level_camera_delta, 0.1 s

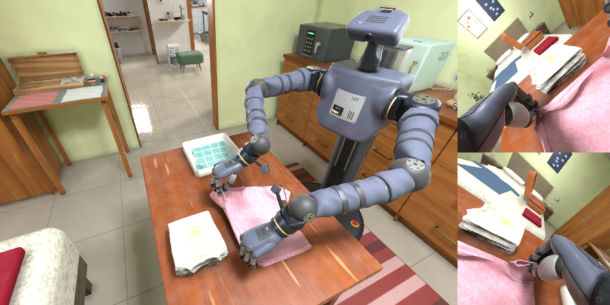R -32 590 554, -22 97 -7, -93 -23 -28, 0, tips 15 40 125, 22 51 126, 4 47 126, -12 47 122, -28 49 109. L 56 629 343, -15 99 -5, 94 16 29, 0, tips 17 -40 125, 22 -54 127, 5 -47 126, -13 -47 122, -28 -49 109. Base. Camera 679, 0 60 80, 100 0 0

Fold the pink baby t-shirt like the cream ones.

R520498505499500505501t504537480i497477488m500490494r500500500l500500500 L503500499498500507500t503461479i496524489m500511494r500499500l500499500 B500500500
